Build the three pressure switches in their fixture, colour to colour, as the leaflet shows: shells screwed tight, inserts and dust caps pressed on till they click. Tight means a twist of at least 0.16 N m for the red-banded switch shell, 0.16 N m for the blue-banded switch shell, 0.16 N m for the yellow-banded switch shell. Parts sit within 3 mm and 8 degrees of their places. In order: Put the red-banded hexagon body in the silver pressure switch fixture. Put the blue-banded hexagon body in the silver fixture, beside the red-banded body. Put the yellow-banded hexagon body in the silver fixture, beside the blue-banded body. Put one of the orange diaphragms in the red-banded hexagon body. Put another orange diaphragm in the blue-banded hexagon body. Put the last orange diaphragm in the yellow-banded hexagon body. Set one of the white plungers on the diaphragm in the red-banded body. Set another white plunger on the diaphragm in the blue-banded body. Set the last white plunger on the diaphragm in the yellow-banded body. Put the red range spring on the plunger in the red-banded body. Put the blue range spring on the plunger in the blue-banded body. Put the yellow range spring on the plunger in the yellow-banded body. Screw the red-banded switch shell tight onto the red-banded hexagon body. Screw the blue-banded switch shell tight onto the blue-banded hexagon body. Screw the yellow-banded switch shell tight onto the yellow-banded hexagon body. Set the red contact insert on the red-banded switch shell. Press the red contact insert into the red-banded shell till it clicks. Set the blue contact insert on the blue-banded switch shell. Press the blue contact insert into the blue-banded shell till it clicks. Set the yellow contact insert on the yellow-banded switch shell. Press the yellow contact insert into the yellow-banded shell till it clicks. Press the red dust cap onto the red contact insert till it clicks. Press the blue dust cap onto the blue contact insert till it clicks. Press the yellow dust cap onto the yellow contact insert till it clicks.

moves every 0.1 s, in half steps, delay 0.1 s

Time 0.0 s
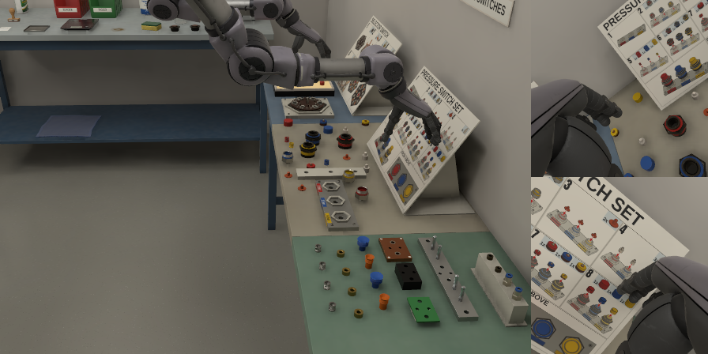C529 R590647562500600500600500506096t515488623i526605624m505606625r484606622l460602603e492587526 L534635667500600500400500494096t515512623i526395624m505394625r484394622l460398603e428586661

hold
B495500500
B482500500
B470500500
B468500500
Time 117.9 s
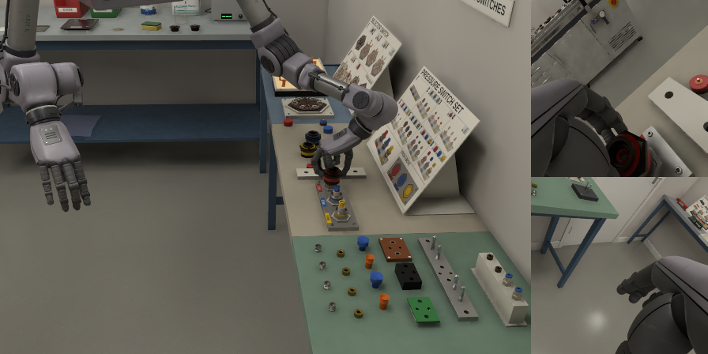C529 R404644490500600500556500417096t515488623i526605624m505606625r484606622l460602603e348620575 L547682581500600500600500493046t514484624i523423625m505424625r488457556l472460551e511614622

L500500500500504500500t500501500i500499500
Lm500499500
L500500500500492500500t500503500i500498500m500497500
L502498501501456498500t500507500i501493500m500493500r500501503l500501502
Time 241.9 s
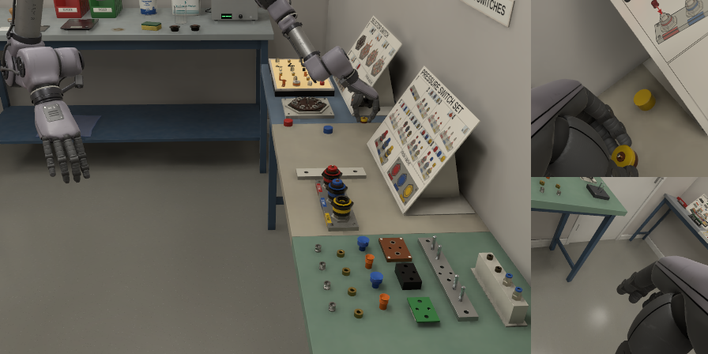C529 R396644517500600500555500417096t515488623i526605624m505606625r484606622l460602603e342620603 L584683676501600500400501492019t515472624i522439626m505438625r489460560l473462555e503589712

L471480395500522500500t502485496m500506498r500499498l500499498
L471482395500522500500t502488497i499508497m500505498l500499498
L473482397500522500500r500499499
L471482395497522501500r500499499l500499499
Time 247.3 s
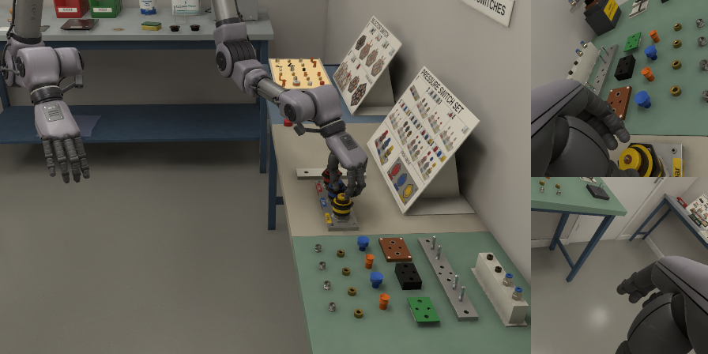C529 R396644517500600500555500417096t515488623i526605624m505606625r484606622l460602603e342620603 L549674543500600500436500577029t515475625i522432626m505431625r489460566l473462559e481617622

Li499507500m500504501
Lt500495500i499507500m500506500
Lt500495500i499507500m500506500
Lt500495499i499507499m500506499
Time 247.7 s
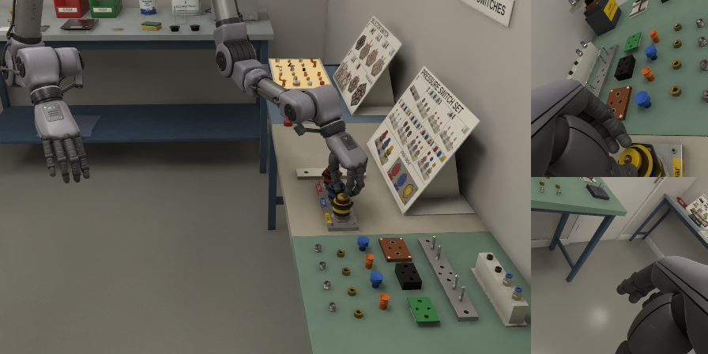C529 R396644517500600500555500417096t515488623i526605624m505606625r484606622l460602603e342620603 L549674543500600500436500577017t515469625i522439626m505436626r489460566l473462559e481617622

Lt500495499i499507499m500506499
Lt500495500i499506500m500506500
Lm500505500
Lt500497500m500505500
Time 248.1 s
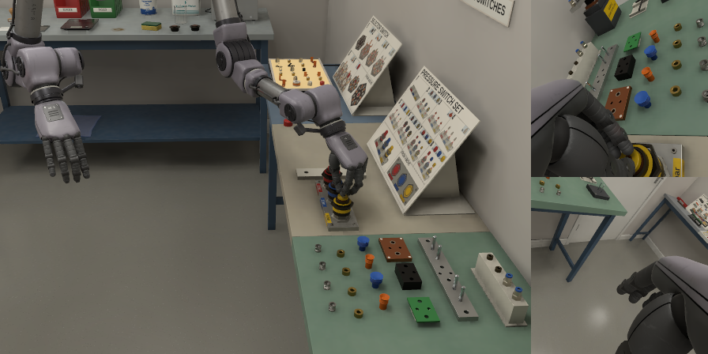C529 R396644517500600500555500417096t515488623i526605624m505606625r484606622l460602603e342620603 L549674543500600500436500577003t515463624i521447626m505443625r489460566l473462559e481617622

L500506500t500495500m500505500
L500512500t501497499i500502499m500501499
L500514500t501492497i500504498m500503498r500500498l500500499
L499518502t501492497i499507497r500500497l500500497
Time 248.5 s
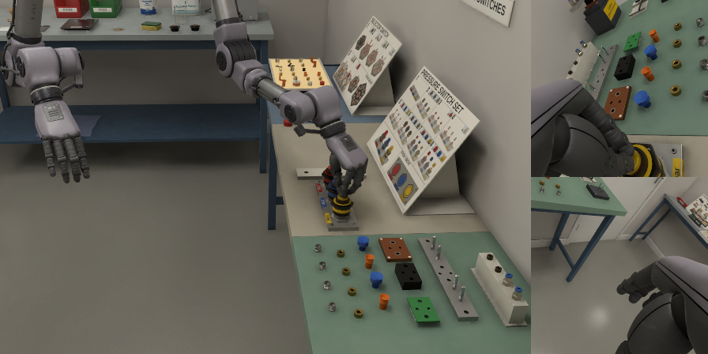C529 R396644517500600500555500417096t515488623i526605624m505606625r484606622l460602603e342620603 L549675543501600500436500577000t514460625i521449626m505449625r489460566l473462559e481617622

hold
L499516502r500500497
Lr500500497l500499498
hold
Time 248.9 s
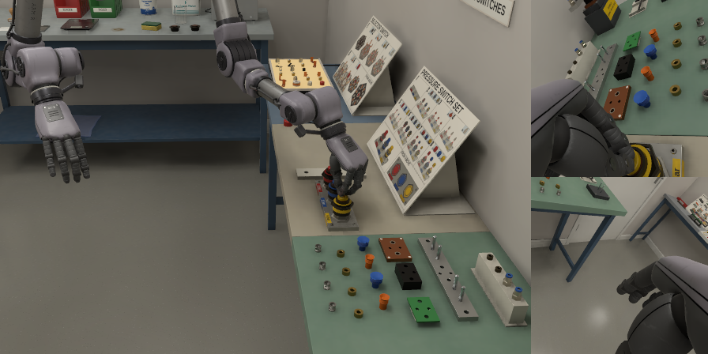C529 R396644517500600500555500417096t515488623i526605624m505606625r484606622l460602603e342620603 L549675543500600500436500577000t515461624i520454624m505450624r489460563l473462557e481617621

Lr500499498l500499498
hold
hold
L495494520500486500500t501494499i500499501m500498501
L490474541500472500500t501506500i501486503m500486502r500500502l500501502
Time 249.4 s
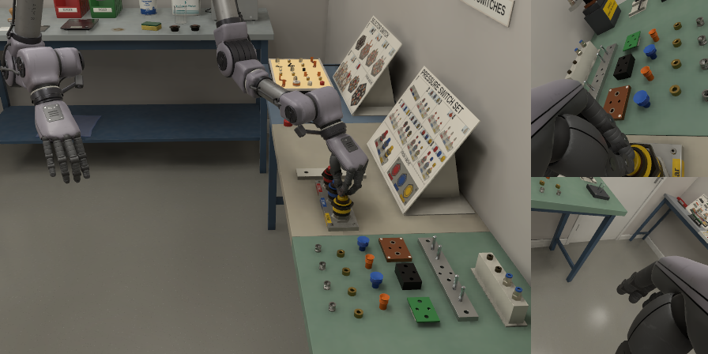C529 R396645517500600500555500417096t515488623i526605624m505606625r484606622l460602603e342620603 L549675542500600500436500577000t515461624i520454624m505451624r488459560l473461554e481617621

L487466567499464497500t501522501i503473503m500478502r500501505l500501504
L485474590499462497500t501526500i503473500m500475500r500501506l500501505
L482486606500460500500m500482500
L481492614502458501500i501489498
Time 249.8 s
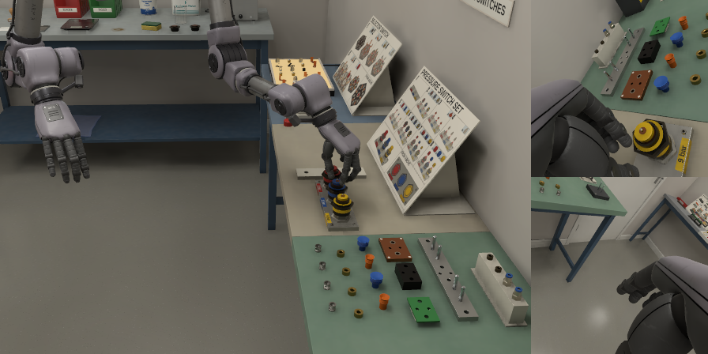C529 R396644517500600500555500417096t515488623i526605624m505606625r484606622l460602603e342620603 L547670556501600499420501560031t515477625i522432628m505430626r489460564l473462558e473622631

L482496612502458501500
L480500612500458500500
L480504612500458500500
L481504614502458501500
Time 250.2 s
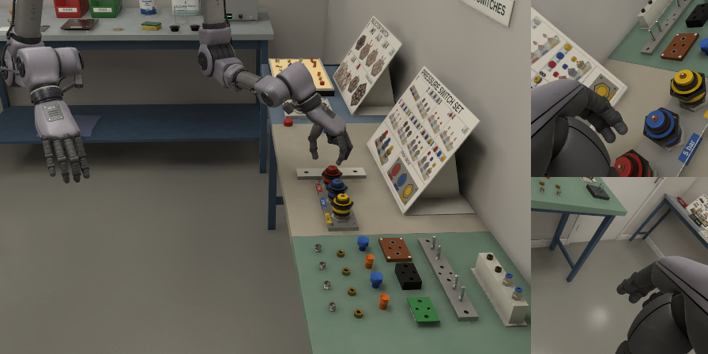C529 R396644517500600500555500417096t515488623i526605624m505606625r484606622l460602603e341620603 L543669576500600499407500536050t515486624i523421626m505421625r489460566l473462559e464625648

L481504614502458501500
L482506612502460501500
L480508610502460501500
L482508610503458499500
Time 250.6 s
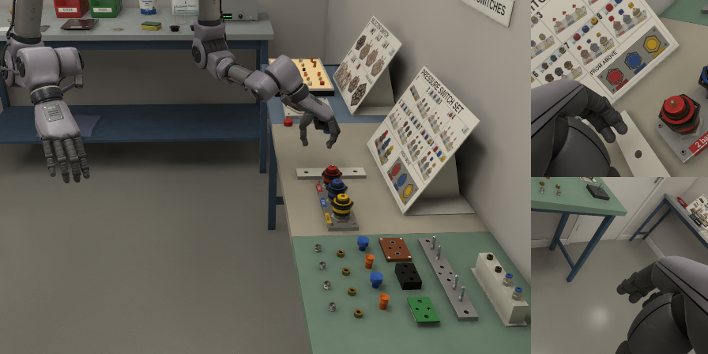C529 R396644517500600500555500417096t515488623i526605624m505606625r484606622l460602603e341620603 L538670604500600499400500502051t515486624i523421626m505421625r489460566l473462559e458624666

L482510612500458500500
L480512610500460500500
L480512612502458501500
L480512610502458501500
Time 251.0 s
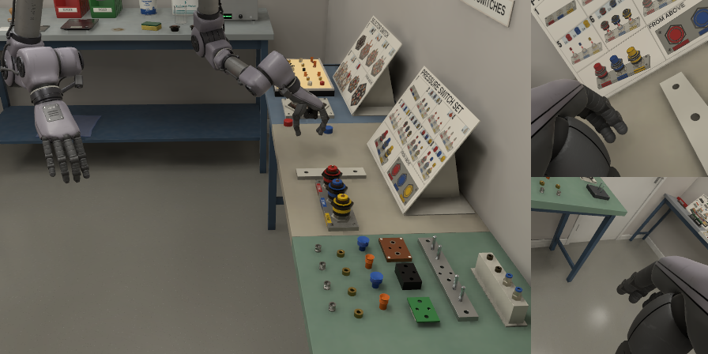C529 R396644517500600500555500417096t515488623i526605624m505606625r484606622l460602603e341620603 L533672628500600499404500472051t515486624i523421626m505421625r489460566l473462559e456620684

L482512610502460501500
L482514610502460501500
L481514608502460501500
L481516608500458500500
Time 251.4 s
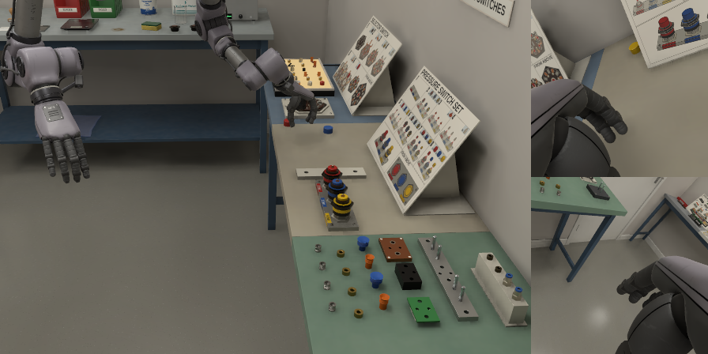C529 R396644517500600500555500417096t515488623i526605624m505606625r484606622l460602603e341620603 L529675652500600500417500444051t515486624i523421626m505421625r489460566l473462559e458611701

L481516608500458500500
L481518608502460501500
L482520604502460501500
L483524602500460500500
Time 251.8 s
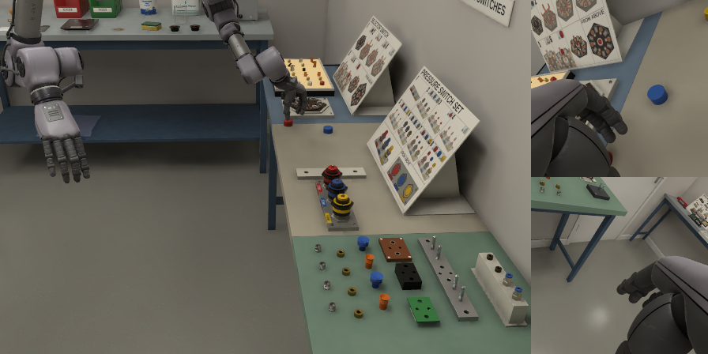C529 R396644517500600500555500417096t515488623i526605624m505606625r484606622l460602603e341620603 L525678675500600500438500421051t515486624i523421626m505421625r489460566l473462559e463599716

L485526586500462500500
L489524560502468501500
L493516532502482501500
hold
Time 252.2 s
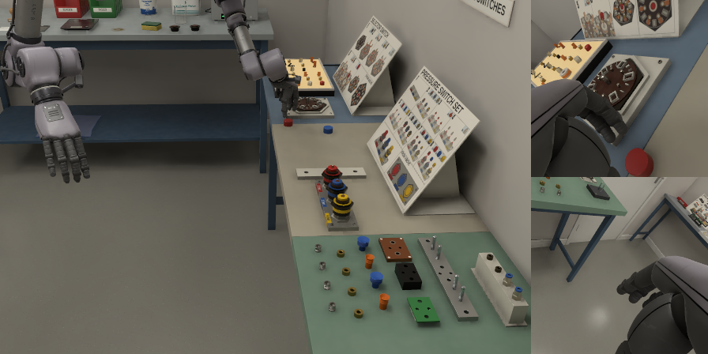C529 R396644517500600500555500417096t515488623i526605624m505606625r484606622l460602603e342620603 L521684693501600500462500407051t515486624i523421626m505421625r489460566l473462559e469590723

hold
hold
hold
hold
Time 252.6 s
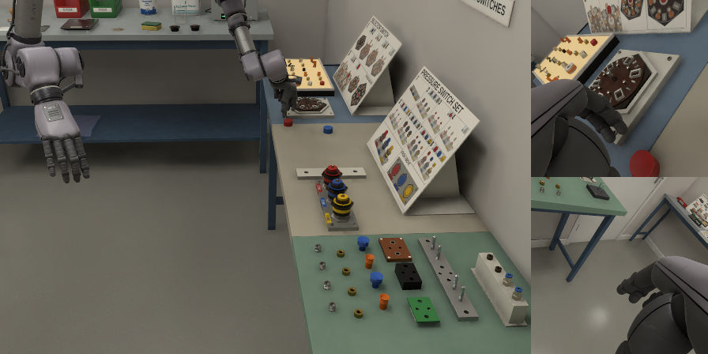C529 R396644517500600500555500417096t515488623i526605624m505606625r484606622l460602603e342620603 L521684695500600501464501407051t515486624i523421626m505421625r489460566l473462559e469590723

L501500498
hold
hold
hold
L503514499t500495500i500504500m500504500
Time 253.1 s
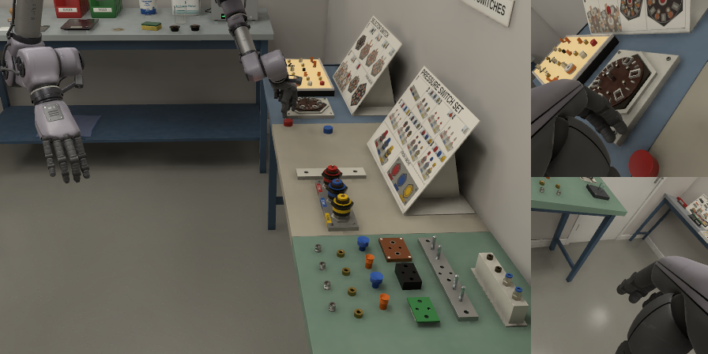C529 R396644517500600500555500417096t515488623i526605624m505606625r484606622l460602603e342620603 L521684695500600501464501407051t515486624i523421626m505421625r489460566l473462559e469591723

L505528498497498501500t500494500i499505500m500505500
L503534499i499506500m500505500
L500530500t500496500i499506500m500505500
L500526500t500496500i499507500m500505500
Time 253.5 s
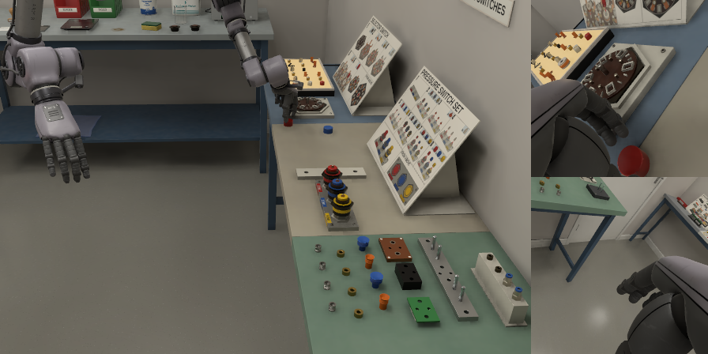C529 R396644517500600500555500417096t515488623i526605624m505606625r484606622l460602603e342620603 L522690694500600499465499406040t515481624i523426626m505426625r489460566l473462559e468594720

L501520498i499507500m500505500
L500510500t500496500i499507499m500505500
Lt500496500i499507499m500505500
Lt500499500i500504500m500505500
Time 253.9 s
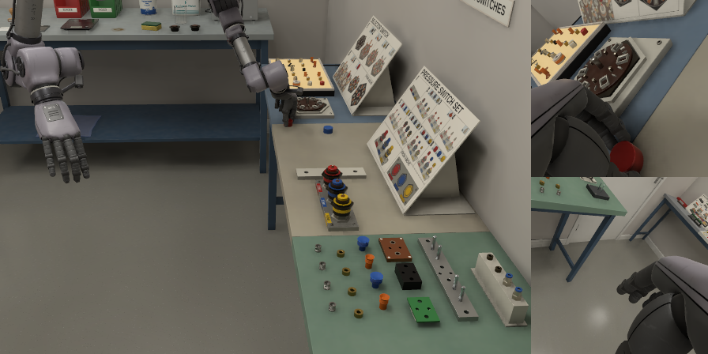C529 R396644517500600500555500417096t515488623i526605624m505606625r484606622l460602603e342620603 L522693694500600500465499406029t515477624i522434626m505432625r489460566l473462559e466597717

Lt500501500i500501500m500505500
L501496498500502500500m500505500
L502480488500512500500t500498500i500503500m500501500
L506464477500522500500t501485497i499508498m500504498r500500499l500500499
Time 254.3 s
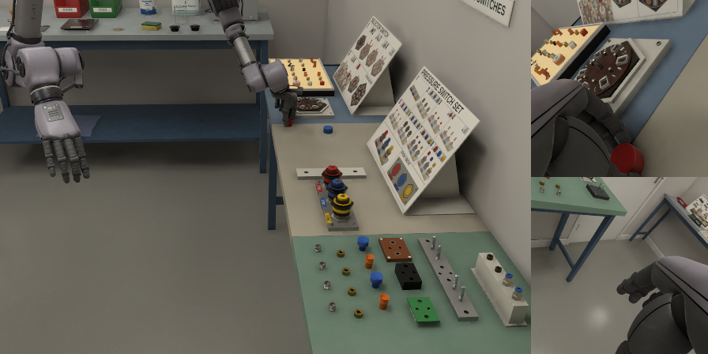C529 R396644517500600500555500417096t515488623i526605624m505606625r484606622l460602603e342620603 L522693694500600499465499406028t515479625i522435626m505437626r489460566l473462559e466597718

L511456451500530500500t502474493i499513496m500509495r500500497l500500497
L515456427500534500500t503471491i499515495m500512494
L519462409500534500500t503471490i499516494m500512494r500500497
L522466402500534500500t503469489i499517494m500513494r500500497l500500498
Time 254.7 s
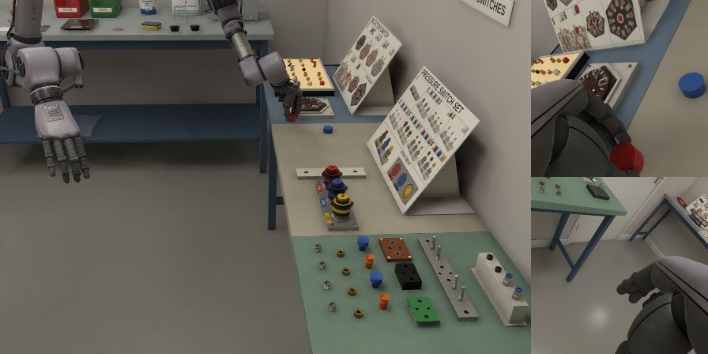C529 R396644517500600500555500417096t515488623i526605624m505606625r484606622l460602603e342620603 L525683682500600500444500417024t515476624i522436626m505438625r489460564l473462557e465596718

L523470398500534500500l500500498
L521474397500534500500r500500497l500500498
L521476399500534500500r500500497l500499498
L523478400498534499500
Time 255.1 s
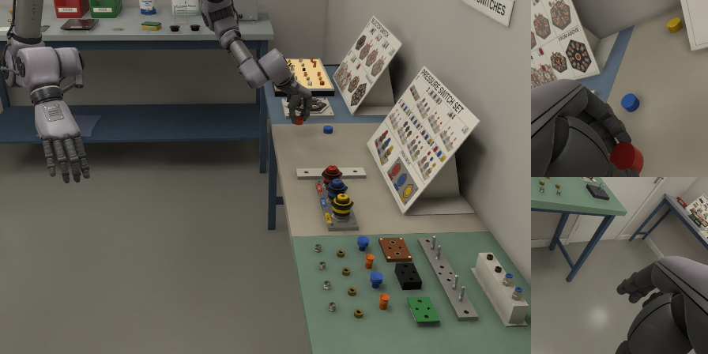C529 R396644517500600500555500416096t515488623i526605624m505606625r484606622l460602603e342620603 L529677660499600500424500434024t514475624i522436626m505437625r489460560l473462554e462606708

L523480400498534499500r500499497l500499498
L523482398500534500500
L521484397500534500500
L521484397498536499500r500499499l500499499
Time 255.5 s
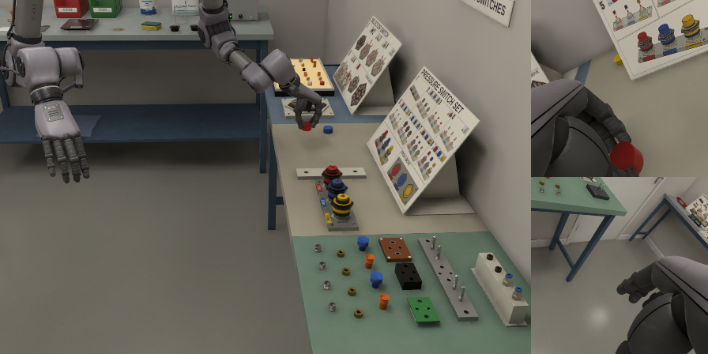C529 R396644517500600500555500416096t515488623i526605624m505606625r484606622l460602603e342620603 L534673638499600500410499456024t514475624i522436626m505437625r488459557l473461552e460616693

L523486398498536499500
L523488398500534500500
L522490395500534500500t504470489r500499499l500499499
L522490395498534499500
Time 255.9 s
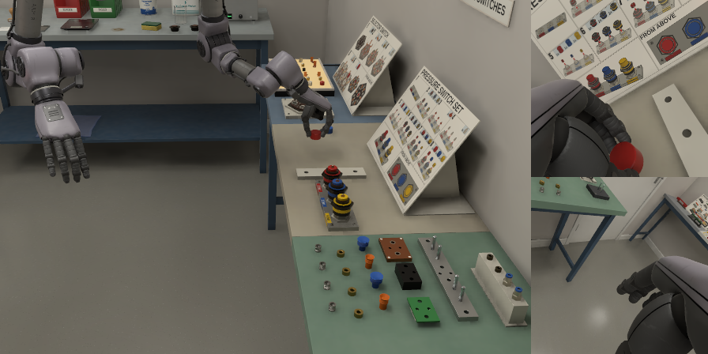C529 R396644517500600500555500416096t515488623i526605624m505606625r484606622l460602603e342620603 L539670616499600501402499480024t514475624i522436626m505437625r488458556l472460552e461623675

L523492400498534499500
L523496400498534499500
L521502404498534499500
L518506413498532499500
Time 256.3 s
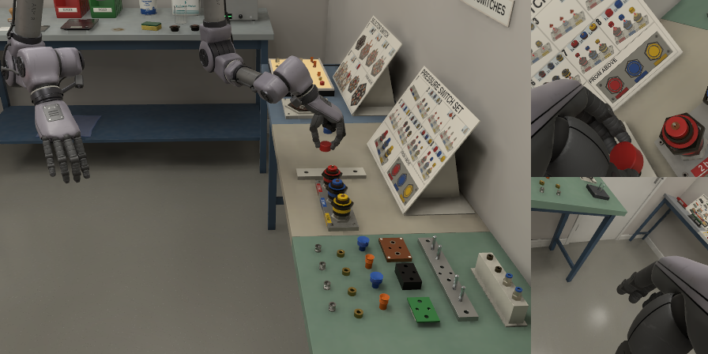C529 R396644517500600500555500416096t515488623i526605624m505606625r484606622l460602603e342620603 L544669594499600501400499506024t515475624i522436626m505438625r488457555l472459551e465625658

L514514437500528500500
L508520458500520500500
L505516480498512499500
hold
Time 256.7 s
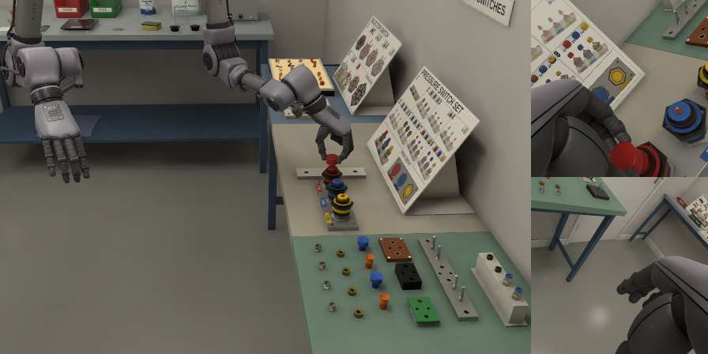C529 R396644517500600500555500417096t515488623i526605624m505606625r484606622l460602603e342620603 L547671582499600501403499523024t515475624i522436626m505438625r488457555l472459551e469625648

hold
hold
L502504501
L503506499
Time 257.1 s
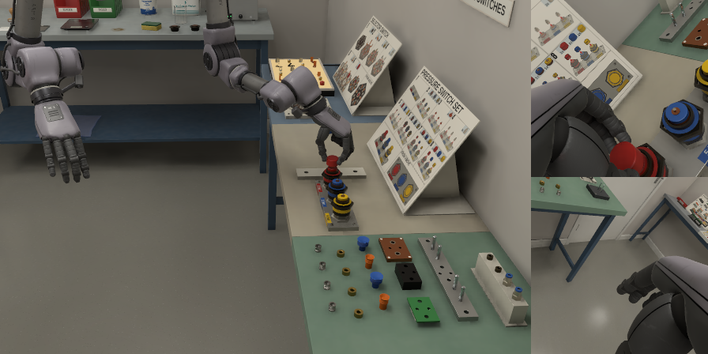C529 R396644517500600500555500417096t515488623i526605624m505606625r484606622l460602603e342620603 L547672581500600500403500525024t515475624i522436626m505438625r488457555l472459551e469625648

L503510499
L501514498
L500516500
L500512500
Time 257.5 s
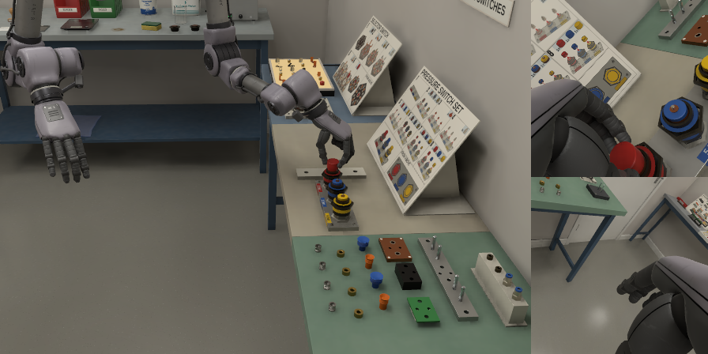C529 R396644517500600500555500417096t515488623i526605624m505606625r484606622l460602603e342620603 L548674581500600500403500525024t515475624i522436626m505438625r488457555l472459551e469625648

hold
hold
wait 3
L499500502t504470489i499518493m500512495
hold
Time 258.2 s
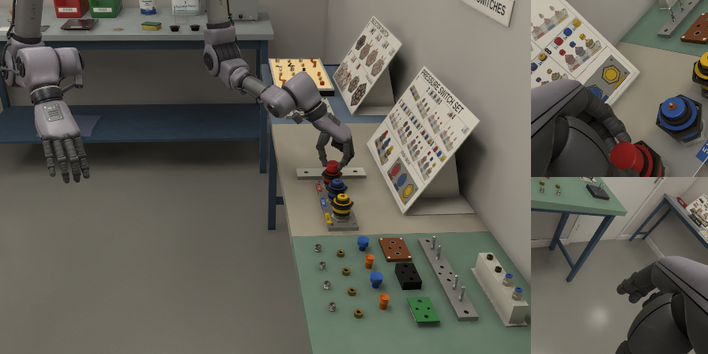C529 R396644517500600500555500417096t515488623i526605624m505606625r484606622l460602603e342620603 L548676581500600500403500525024t515475624i522436626m505438625r488457555l472459551e469625648

hold
hold
L502504501
L502510501
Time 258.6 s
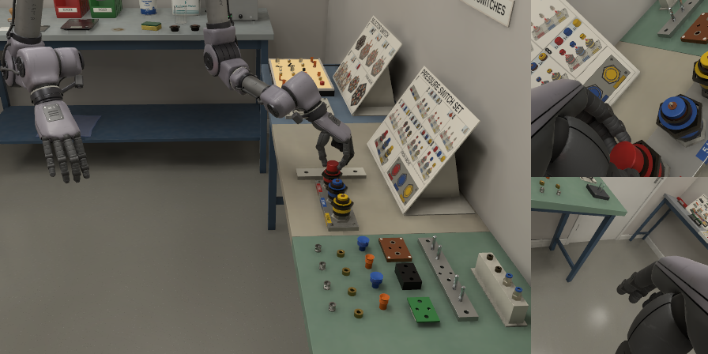C529 R396644517500600500555500417096t515488623i526605624m505606625r484606622l460602603e342620603 L548676581500600500403500525024t515475624i522436626m505437625r488457555l472459551e469625648

L499512502
L497516501
hold
L499514504
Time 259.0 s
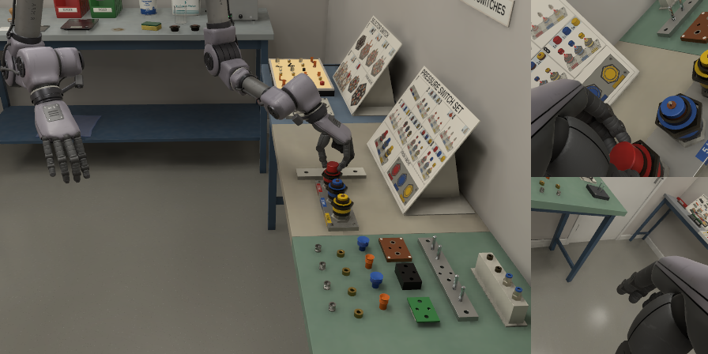C529 R396644517500600500555500417096t515488623i526605624m505606625r484606622l460602603e342620603 L548677581500600500403500525024t515476624i522437625m505438624r488457555l472459551e469625648

L499516504
hold
Li499516494m500509496
hold
L497514503
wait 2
L497510503502498501500t502483497i499508498m500505499
L497506503t500501500i500501500m500501500
L497506503500500500500i500499500m500499500
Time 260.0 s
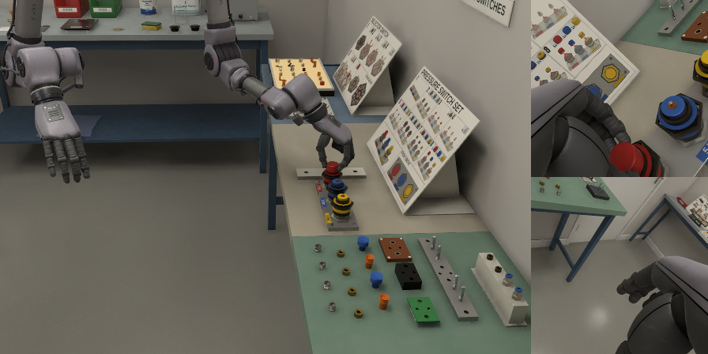C529 R396644517500600500555500417096t515488623i526605624m505606625r484606622l460602603e342620603 L548677581500600500403500525024t515477624i522437625m505439624r488457555l472459551e470625647

L497506503500504500500
L495506502500502500500t500500499i500499500m500499500
L497498501500498500500t500501500m500499500
L500480506t500505500i500495500m500495500r500500501
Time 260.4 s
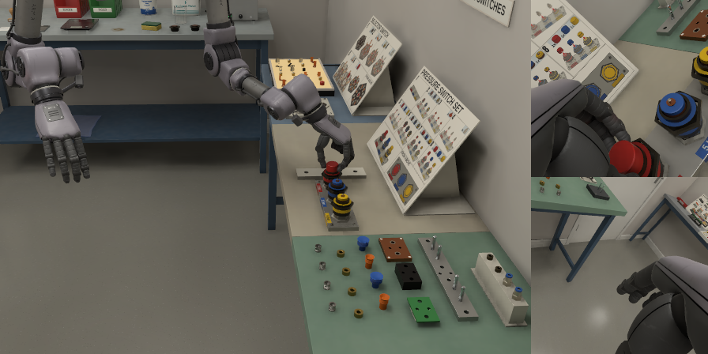C529 R396644517500600500555500417096t515488623i526605624m505606625r484606622l460602603e342620603 L548677581500600500403500526028t515479624i522435625m505437624r488457555l472459551e469625648

L502464518500496500500t500507500i501489499m500487500r500502505l500502504
L505470553500492500500t500508500i502483499m500485500r500502507l500501504
L506486585500490500500t500505501i501488500m500489501r500502508l500501504
L508498605500488500500t500501501i500495501l500501505
